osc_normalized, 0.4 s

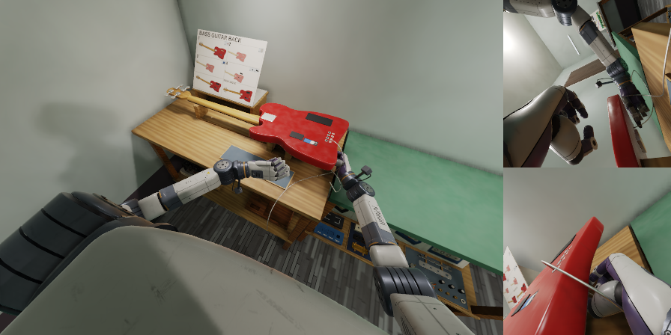R 713 -35 877, 21 97 -7, 98 -21 0, 2, tips 15 34 124, 16 59 125, 6 43 74, -10 40 66, -21 39 59. L 522 95 950, 91 -41 -8, 38 89 -26, 5, tips 17 -32 106, 18 -61 108, 7 -44 74, -10 -40 66, -22 -39 59. Base. Head 26 53. Camera 117 33 1441, 54 26 -80, 44 -90 0

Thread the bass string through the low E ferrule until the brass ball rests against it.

[-0.004, 0.013, 0.001, -0.006, -0.003, -0.007, 1.00, 0.001, 0.021, -0.001, 0.004, -0.024, -0.003, 0.000, 0.000, 0.000, 0.000, 0.007, -0.003, 0.000, 0.000, 0.000, 0.000, 0.000, 0.000, 0.000, 0.000, 0.000, 0.89, 0.000, 0.000, 0.000, 0.000, 0.000, 0.000, 0.000, 0.000, 0.000, 0.000, 0.000, 0.000, 0.000, 0.000, 0.000, 0.000, 0.000, 0.000, 0.000, 0.000]
